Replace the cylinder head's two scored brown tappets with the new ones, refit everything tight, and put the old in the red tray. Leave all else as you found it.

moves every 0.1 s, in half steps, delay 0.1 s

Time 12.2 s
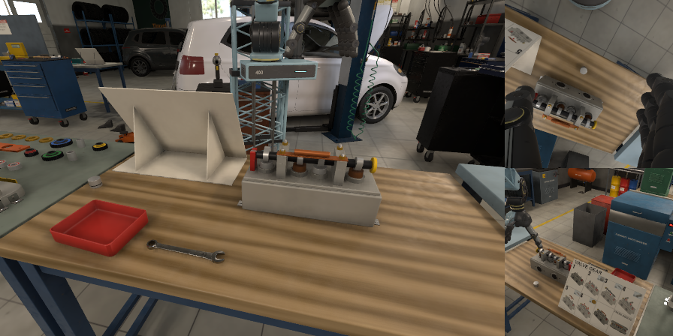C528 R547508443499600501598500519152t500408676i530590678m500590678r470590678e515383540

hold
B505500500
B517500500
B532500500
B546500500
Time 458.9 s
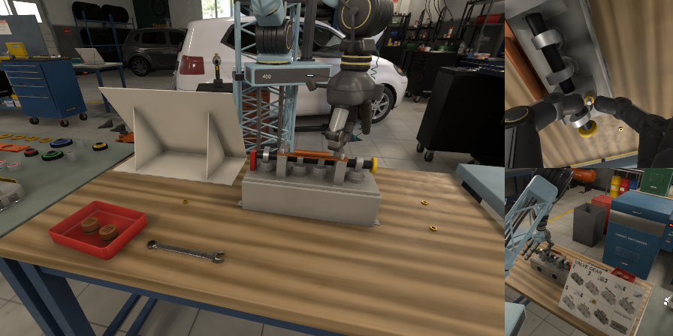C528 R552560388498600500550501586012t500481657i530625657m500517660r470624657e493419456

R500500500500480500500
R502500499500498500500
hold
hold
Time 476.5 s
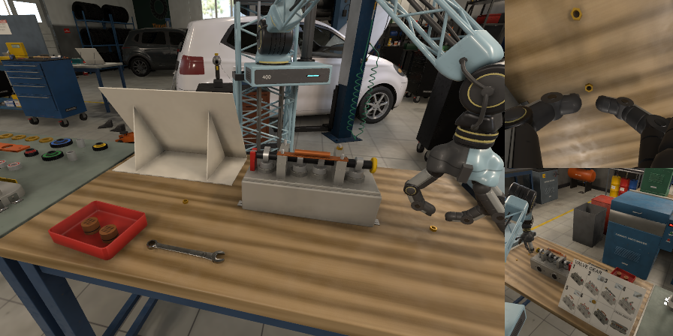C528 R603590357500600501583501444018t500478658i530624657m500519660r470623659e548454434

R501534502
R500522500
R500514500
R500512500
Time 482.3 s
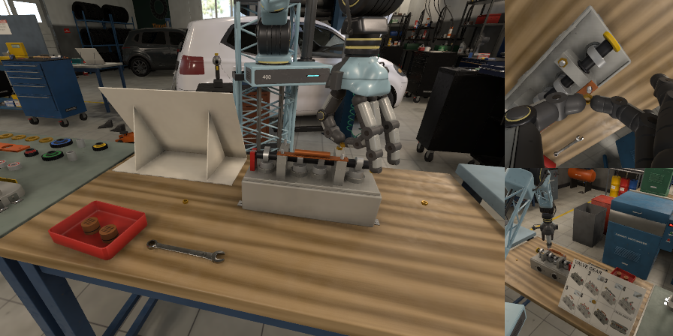C528 R549552373500600501554501416005t500484659i530595677m500512661r470596676e517412459

R503518497500498503500
R503514500500486503500
R503510500498474501500
R500508500500466500500
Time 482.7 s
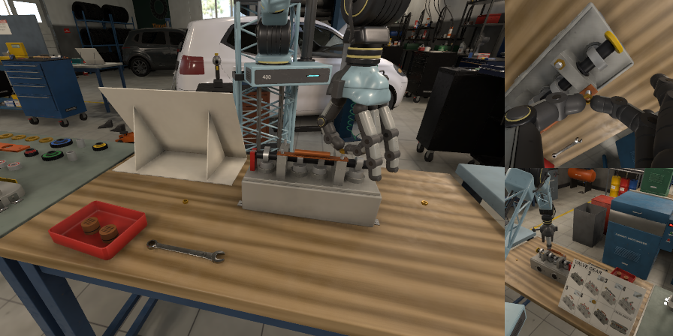C528 R550556373498600501557502418005t500484659i530595677m500512661r470596676e518414457

R498506501500468500500
R500504500500480500500
R500500500
hold
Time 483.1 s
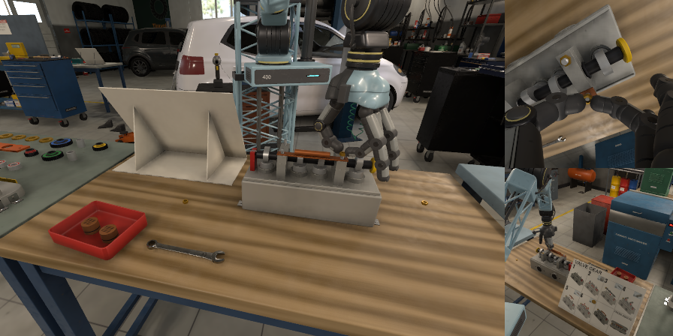C528 R550557373498600501573502431005t500484659i530595677m500512661r470596676e516415456

hold
R500504500
R500508500
R500508500500504500500
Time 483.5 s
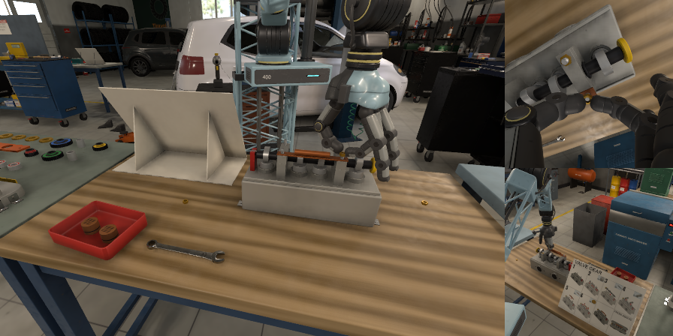C528 R550558373498600501573502432005t500484659i530595677m500512661r470596676e516415456

R500504500500508500500
R500504500500518500500
R500504500500528500500
R500504500500540500500
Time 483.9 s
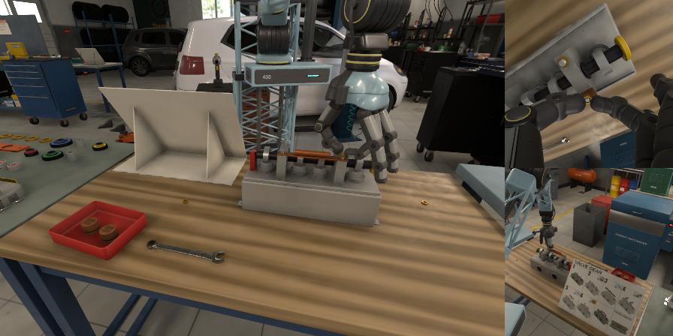C528 R550558373498600501568502427005t500484659i530595677m500512661r470596676e517415455

R500504500500552500500
R500504500500566500500
R499504498502578499500e524498500
R499504498502582499500
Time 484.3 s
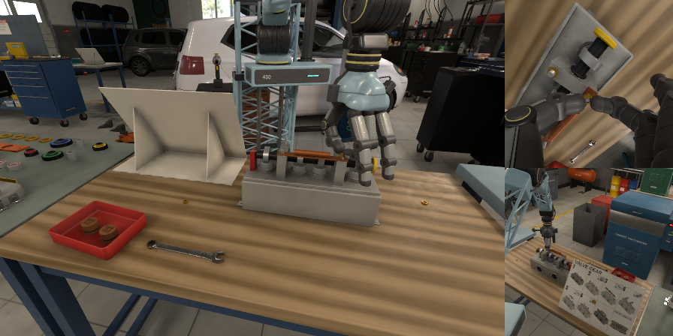C528 R549558373498600502532502405005t500484659i530595677m500512661r470596676e521414456

R497504500500582500500
R498504501500582500500
R498504501500582500500
R498504501500582500500
